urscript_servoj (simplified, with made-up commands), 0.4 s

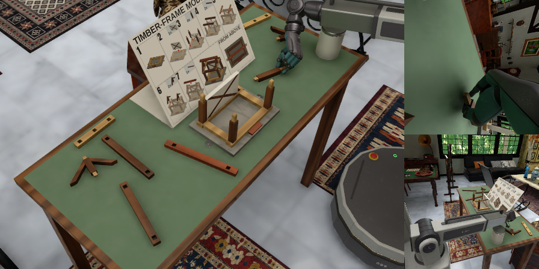R joints 2 81 166 51 -97 -161, 675 156 18, 38 52 -77, -81 59 0, 9, tips 15 28 122, 15 67 123, 6 37 87, -9 32 78, -18 32 70. Torso joints 697. Base. Camera 394 1438 1188, 27 -57 -78, -90 -44 0
servoj([0.0324, 1.4181, 0.166, 0.8885, -1.6859, -2.8141])
rq_move(231)
set_thumb([0.015, 0.028, 0.122])
set_index([0.015, 0.067, 0.123])
set_middle([0.006, 0.037, 0.087])
set_ring([-0.009, 0.032, 0.078])
set_little([-0.018, 0.032, 0.070])
set_torso([0.697])
set_base([0.000, 0.000, 0.0000])

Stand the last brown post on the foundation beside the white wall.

servoj([0.0312, 1.4139, 0.166, 0.8871, -1.6824, -2.8164])
rq_move(255)
set_thumb([0.015, 0.035, 0.122])
set_index([0.016, 0.061, 0.122])
set_middle([0.006, 0.036, 0.086])
set_little([-0.018, 0.032, 0.071])
